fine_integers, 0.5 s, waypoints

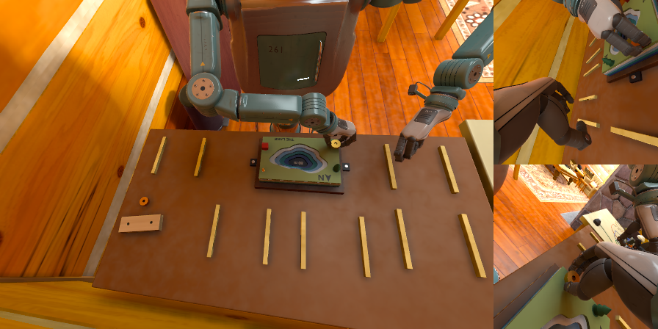R 331 162 72, 0 0 -100, -15 99 0, 21, tips 16 29 124, 24 65 124, 6 66 124. L 416 328 139, 45 10 -89, -65 72 -24, 28, tips 16 -17 107, 16 -76 107, 6 -43 74. Base. Camera 745 -11 722, -44 -16 -89, -11 99 -12
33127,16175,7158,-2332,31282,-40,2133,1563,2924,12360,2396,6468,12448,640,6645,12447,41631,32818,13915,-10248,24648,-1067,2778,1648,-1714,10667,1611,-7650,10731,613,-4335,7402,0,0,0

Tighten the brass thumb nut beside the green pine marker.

33155,16282,7236,11203,29368,-72,662,1723,5143,11596,2188,5565,12147,600,5511,12063,41653,32810,13859,-10269,24658,-1043,2882,1569,-1704,10662,1599,-7642,10724,616,-4367,7282,-10,71,-3
